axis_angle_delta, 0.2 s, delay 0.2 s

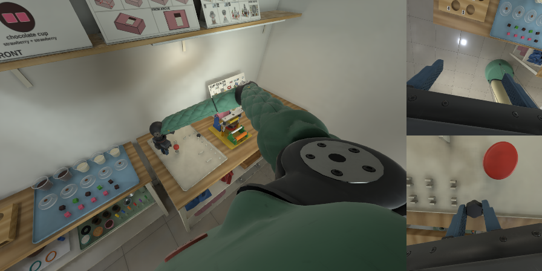R 724 -191 63, 0 0 -100, -94 -34 0, 29. L 626 636 593, 0 0 -100, 0 -100 0, 110. Base. Head -38 47. Camera 127 -45 830, 54 -42 -73, -61 -79 1

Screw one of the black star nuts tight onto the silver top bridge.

right position: 0.3 -5.1 8.1; rotation: 0.10 0.14 0.99 2.1; gripper: 0.0
left position: -0.1 0.0 0.0; rotation: 0.90 -0.40 0.15 0.1
base: 0.0 0.0 0.0
head: 0.1 0.0
